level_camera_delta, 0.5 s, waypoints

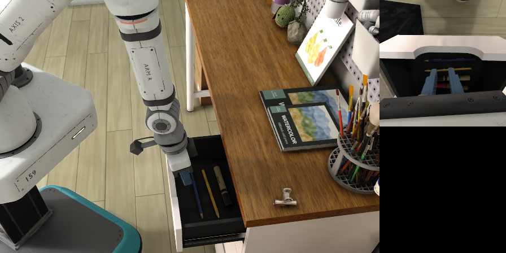R -15 792 595, 21 98 -1, -22 6 97, 22. Camera 905, 0 72 70, 100 1 0

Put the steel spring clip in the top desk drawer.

R573420451491438515554
